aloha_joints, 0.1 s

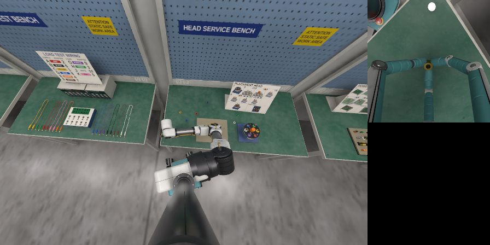R joints 36 22 -77 117 40 -101 83, 369 22 27, 0 0 -100, 100 1 0, 10, tips 0 -11 199, 8 6 199, -11 6 199. Torso joints 480. Base. Camera 30 -20 1180, 35 -9 -93, -26 -96 0
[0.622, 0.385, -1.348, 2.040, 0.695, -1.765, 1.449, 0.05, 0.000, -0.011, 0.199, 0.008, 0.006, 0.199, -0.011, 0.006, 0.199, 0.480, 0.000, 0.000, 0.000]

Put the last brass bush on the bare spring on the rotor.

[0.622, 0.485, -1.282, 2.163, 0.749, -1.813, 1.451, 0.00, 0.000, -0.003, 0.196, -0.002, -0.001, 0.195, -0.001, 0.000, 0.195, 0.481, 0.000, 0.000, 0.000]
